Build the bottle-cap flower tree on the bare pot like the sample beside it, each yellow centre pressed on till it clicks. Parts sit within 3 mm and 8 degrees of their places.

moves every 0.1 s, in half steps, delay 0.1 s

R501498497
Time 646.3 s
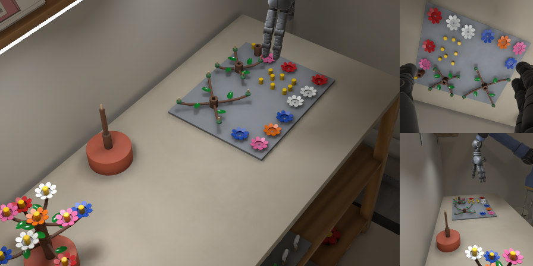C545 R548783631499600500463500407152t500408677i515590678m485590678e641668683

R502498499
R504498500 B500501500
R505496502 B501503500
R505496502 B501504500
R506498504 B501505500
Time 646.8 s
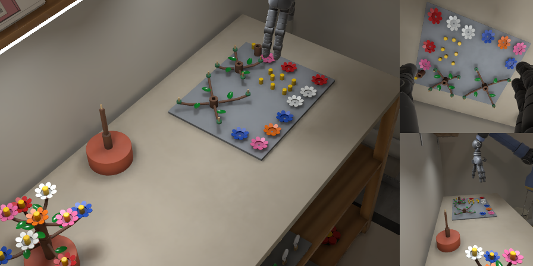C545 R548783631499600500463500407152t500408677i515590678m485590678e641669683

R510498506 B502506500
R511496510 B503507500
R512498512 B503508500
R512498512 B503509500
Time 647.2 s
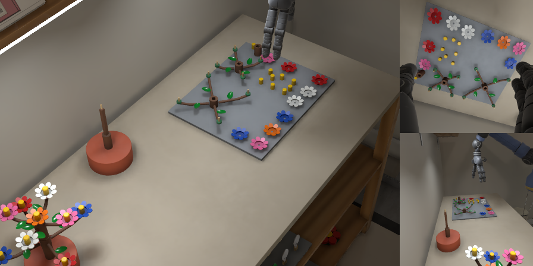C545 R548783631499600500463500407152t500408677i515590678m485590678e642669682

R515496513 B503510500
R516496515 B503511500
R516496519 B503512500
R516496519e519500511 B504513500
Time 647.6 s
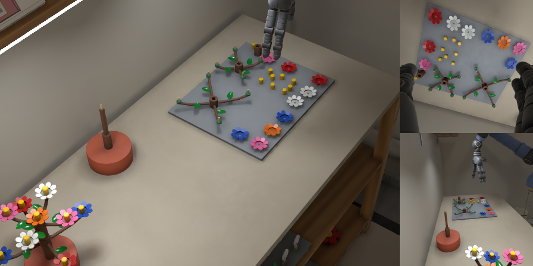C545 R549783631499600500463500407152t500408677i515590678m485590678e642669682

R518498520 B504514500
R518498520 B504514500
R521498521 B504514500
R521496521 B505515500
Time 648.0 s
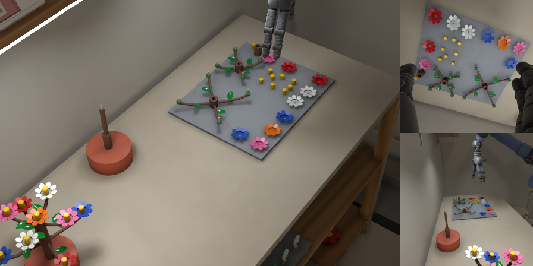C545 R548783631499600500463500407152t500408677i515590678m485590678e644670680

R520496524 B505516500
R519496522 B505516500
R522498523 B505516500
R523498525e525504515 B505515500
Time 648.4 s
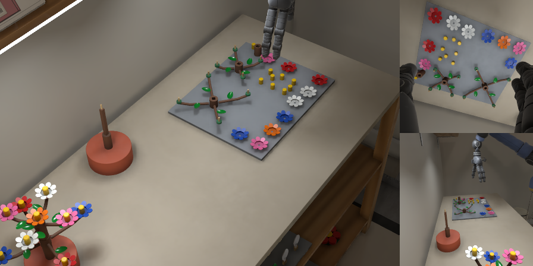C545 R548783631499600500463500407152t500408677i515590678m485590678e644671678

R523498525 B504516500
R522496523 B504516500
R521496521 B505516500
R519496522 B505515500
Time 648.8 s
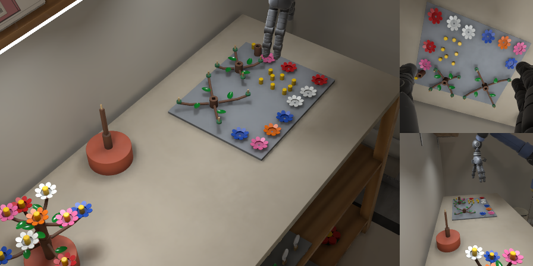C545 R549783631499600500463500407152t500408677i515590678m485590678e646671675

R519498522 B504515500
R521498521 B504515500
R520496519e520504510 B504514500
R518496520e520502510 B504513500
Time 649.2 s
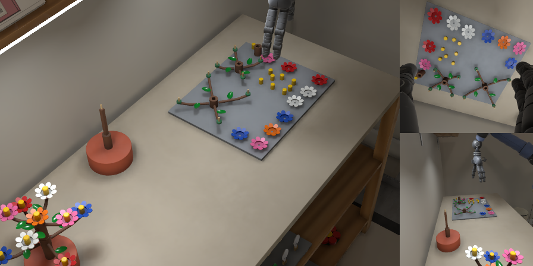C545 R549783631499600500463500407152t500408677i515590678m485590678e647673673

R517498518e519506511 B504513500
R515498517 B504512500
R514496516 B504511500
R514496516 B503510500
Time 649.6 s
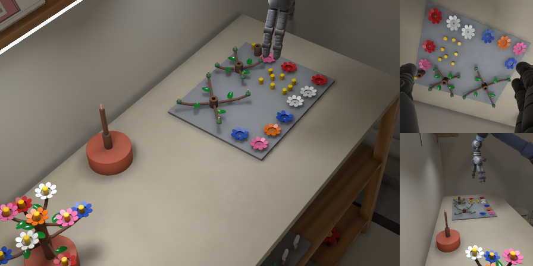C545 R549783631500600500463500407152t500408677i515590678m485590678e648673670

R512498512 B503509500
R513496509 B503509500
R511496508 B502508500
R508498507 B501506500
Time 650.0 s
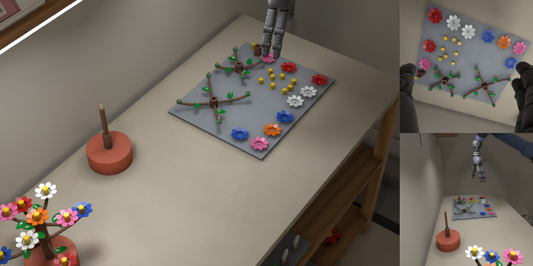C545 R549783631500600500463500407152t500408677i515590678m485590678e649674669

R507498506 B501504500
R506498504 B501504500
R504496503
R502496499 B501501500
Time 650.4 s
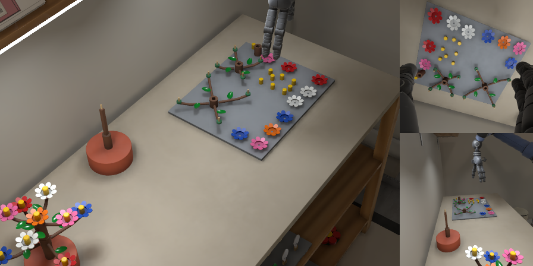C545 R549783631500600500463500407152t500408677i515590678m485590678e649675668

hold
hold
hold
hold
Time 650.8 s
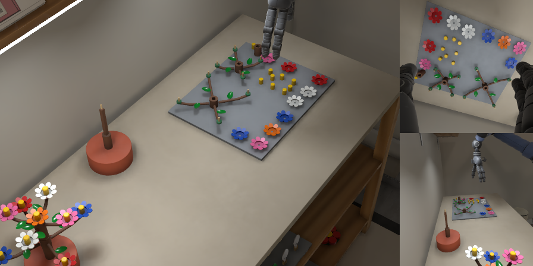C545 R548783631500600500463500407152t500408677i515590678m485590678e649675668

R490500489t500508500i500492500m500492500
R475506481t500512500i500488500m500488500
R457512469t500511500i500489500m500489500
R442516457501500502500t500509499i500490499m500490499
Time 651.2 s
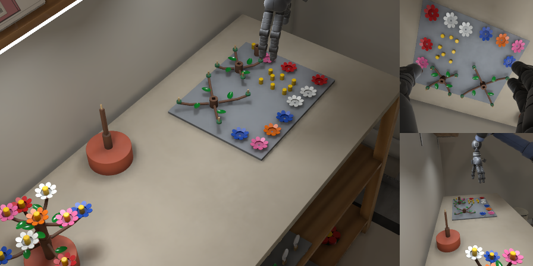C545 R544785629500600500463500407140t500417677i515581679m485581679e646675667

R429518447503500507500t500507499i500489499m500489499e431502475
R422518442503502512500t500506500i500489500m500489500e431500471
R421518440503502512500t500506500i500488500m500488500
R419516441504502514500t500507500i500488500m500488500
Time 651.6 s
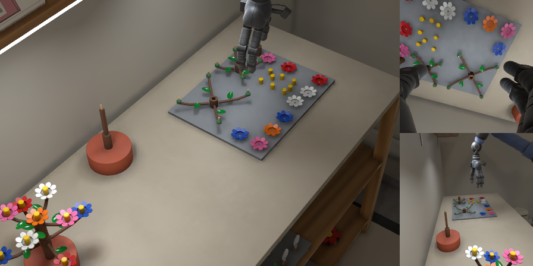C545 R528789618495600502462500407119t500426677i515568678m485568678e630674660

R417514442505502515500t500508500i500488500m500488500
R416514440505502515500t500508500i500488500m500488500e431508462
R418512439505502515500t500508500i500488500m500488500e431506457
R417512437505502515500t500509500i500488500m500488500e431510457
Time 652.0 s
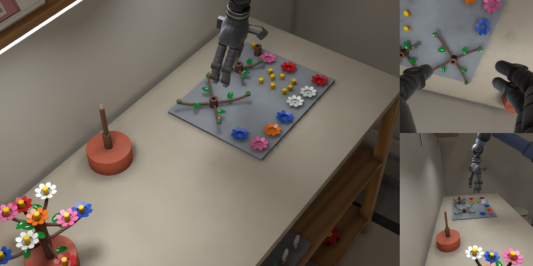C545 R509793605486599506461501408096t500435677i515554678m485554678e614675652

R416514440505504515500t500509500i500488500m500488500e430514455
R416516440505504515500t500510500i500488500m500488500e431516451
R419514441505502515500t500510500i500495500m500495500e432518450
R419516441504502514500t500511500i500495500m500495500e433520447
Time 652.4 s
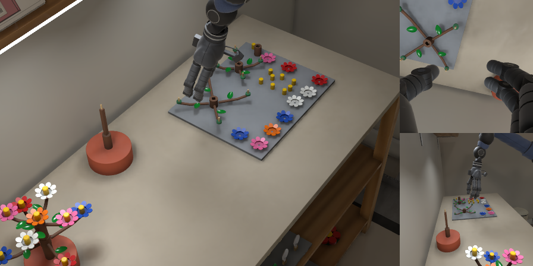C545 R490797593477597511458500409071t500446677i515540678m485540678e598677640

R419518441507502514500t500512500i500496500m500496500
R417522442507502514500t500512500
R419524441505502515500t500502500i500497500m500497500
R420530443505502515500t500509498i500491498m500491498e435532438
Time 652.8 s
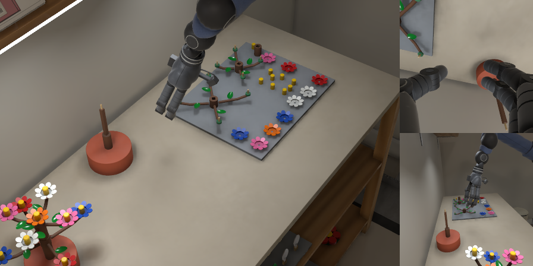C545 R471802580469594515457500410054t500460677i515536678m485536678e582681627

R423534444506502513500t500503500i500498500m500498500e435534433
R426538446505500511500t500510498i500495499m500495499e439542436
R433544452503500507500t500500501i500504501m500504501
R445544464
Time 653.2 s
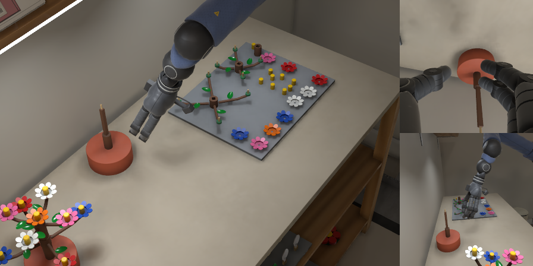C545 R454811568462591519456500410043t500466676i515531677m485531677e569688612

R465536477
R480526485
R493510494
hold
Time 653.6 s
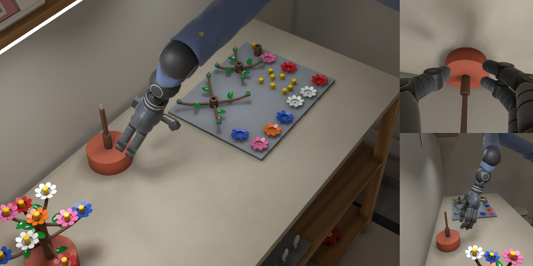C545 R446818564462590519456500410048t500464677i515535678m485535678e561696605

hold
R501498497501500502500
R501498497
hold
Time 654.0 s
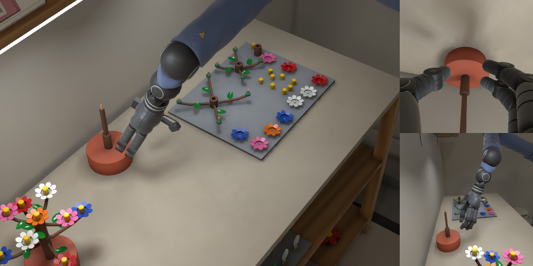C545 R446818564461590520456500410048t500464677i515535678m485535678e561696605

hold
hold
R503494496
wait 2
R501496497
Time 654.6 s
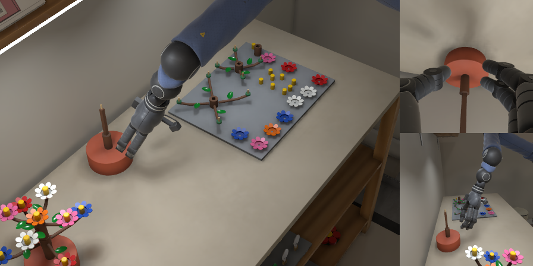C545 R447818564461590520456500410048t500464677i515535678m485535678e561696605

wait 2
R492504502
R480512509e488520493
R466520516e483528488
R455522521e480536485
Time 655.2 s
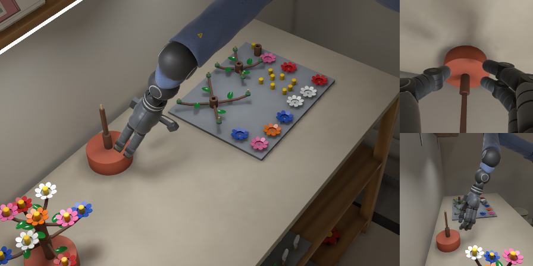C545 R444819565461590520456500410048t500464677i515535678m485535678e560697604

R448520526500500500500e479540483
R448514526e478538482
R458506518e481534483
R468500513e486524484
